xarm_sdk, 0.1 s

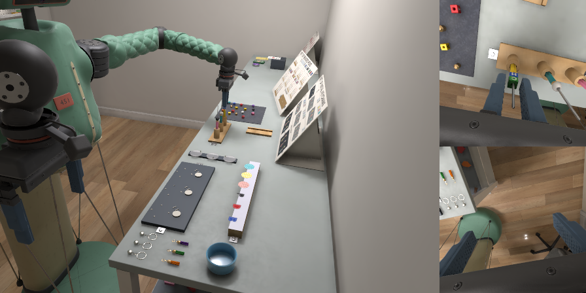R 508 -538 1191, 0 0 -100, 0 -100 0, 110. L 562 518 985, 0 0 -100, -1 -100 0, 21. Base. Camera 834 -859 1526, -18 86 -48, 97 23 4
right.set_servo_cartesian([507.9, -538.0, 1191.4, -179.9, 0.1, 0.0])
right.set_gripper_position(850)
left.set_servo_cartesian([562.0, 517.6, 984.7, 179.9, 0.1, -0.8])
left.set_gripper_position(166)
base.move(0.0, 0.0, 0.0)

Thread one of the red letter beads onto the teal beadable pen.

right.set_servo_cartesian([507.8, -538.0, 1191.5, -179.9, 0.1, 0.0])
left.set_servo_cartesian([561.7, 518.1, 1015.3, 180.0, 0.0, -0.8])
